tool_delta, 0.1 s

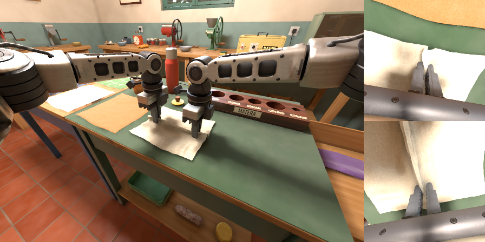R 49 301 351, 0 100 0, 50 0 87, 9. L -98 301 436, 0 100 0, 50 0 87, 6. Base. Head 3 36. Camera 1114, 0 58 81, 100 0 0

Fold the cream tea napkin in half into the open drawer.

R500500504500500500497 L500500504500500500498 B500500500
